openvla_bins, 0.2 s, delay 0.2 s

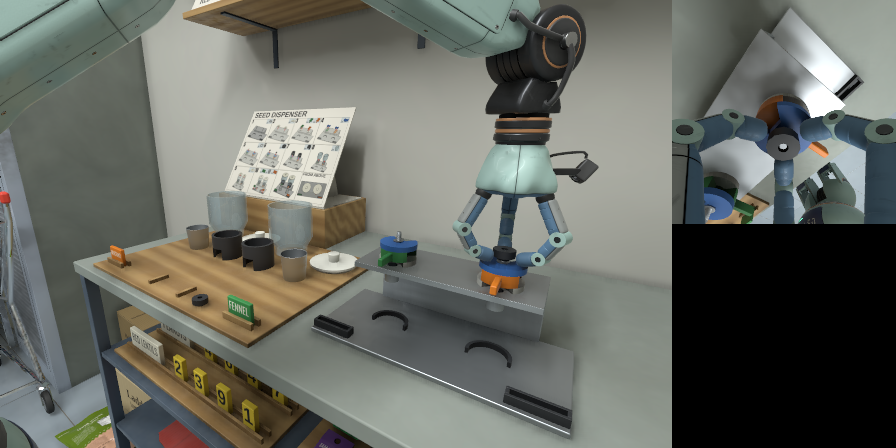R 222 47 448, 0 96 27, -43 24 -87, 32, tips 0 -25 133, 21 12 133, -21 12 132. Base. Camera 311, 0 -96 -26

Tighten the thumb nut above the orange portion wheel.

128 128 128 128 42 104 59 128 128 128 128 128 128 128 128 128 128 128 128
